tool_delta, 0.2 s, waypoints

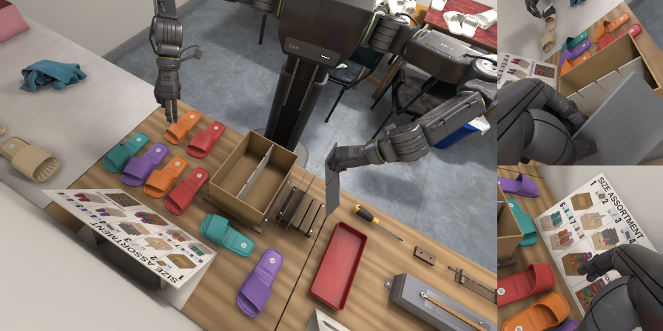R -156 602 546, 0 100 0, -3 0 -100, 81, tips 13 -8 104, 20 86 105, 5 87 105, -8 33 56, -18 33 50. L 321 614 376, -1 100 -1, 98 1 -21, 0, tips 13 -33 104, 20 -44 105, 5 -43 105, -8 -35 48, -18 -34 43. Base. Camera 1690, 9 86 51, 99 -11 0

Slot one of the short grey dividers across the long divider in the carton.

R500500500500500501500t500500501i500500500m500500500r500500500l500500500 L528491500502499457500t501485494i498506498m500507495r500500500l500500500 B500500500
